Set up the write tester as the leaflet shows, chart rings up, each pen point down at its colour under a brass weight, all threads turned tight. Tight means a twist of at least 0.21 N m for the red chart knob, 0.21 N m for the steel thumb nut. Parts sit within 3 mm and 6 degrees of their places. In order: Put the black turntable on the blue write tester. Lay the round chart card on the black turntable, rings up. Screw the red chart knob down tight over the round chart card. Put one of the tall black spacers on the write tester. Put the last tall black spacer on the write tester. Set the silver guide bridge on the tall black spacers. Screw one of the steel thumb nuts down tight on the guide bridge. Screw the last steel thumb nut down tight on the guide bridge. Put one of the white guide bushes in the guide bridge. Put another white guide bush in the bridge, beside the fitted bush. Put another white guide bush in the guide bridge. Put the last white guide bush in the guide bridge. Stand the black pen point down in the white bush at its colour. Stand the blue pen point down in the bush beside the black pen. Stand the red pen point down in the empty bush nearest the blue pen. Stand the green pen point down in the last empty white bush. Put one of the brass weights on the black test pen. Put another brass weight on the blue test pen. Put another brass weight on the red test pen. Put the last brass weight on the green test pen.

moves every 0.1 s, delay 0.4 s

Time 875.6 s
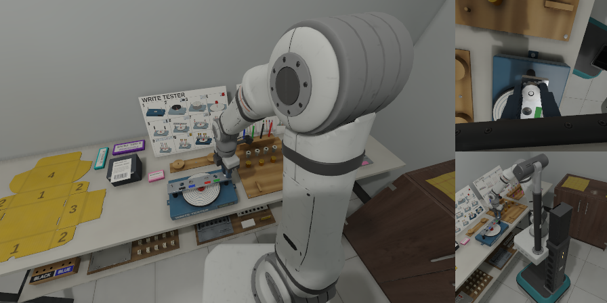C547 R495648356500600499530499405025e521522296

R500500500500555500500
R500500500500555500500
R500500500500555500500
R500500500500555500500
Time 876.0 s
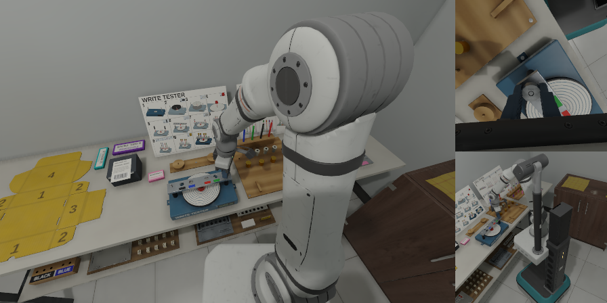C547 R495648355500600499453499412025e521522296

R500500500500555500500
R500500500500555500500
R500500500500553500500
R500500500500541500500
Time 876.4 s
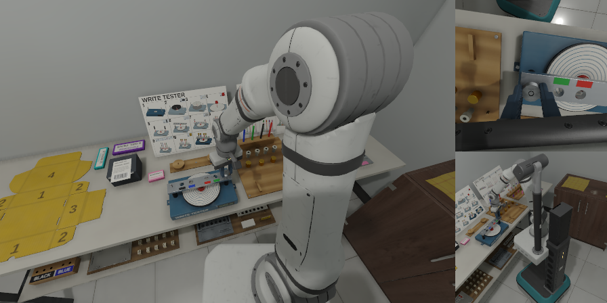C547 R495648355500600499404500472025e521522296

R500500500500528500500
R501500500500520500500
R501500500500519500500
R501500500500519500500
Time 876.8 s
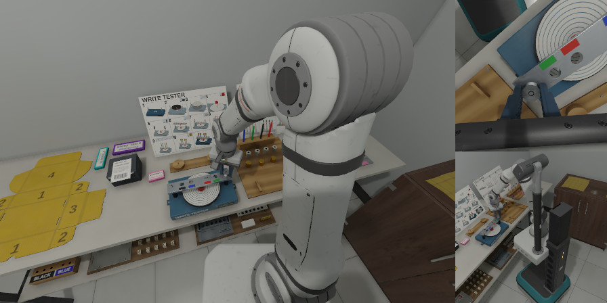C547 R495648355500600499409500542025e521522296

R501500500500519500500
R501500500500519500500
R501500500500518500500
R501500500500511500500
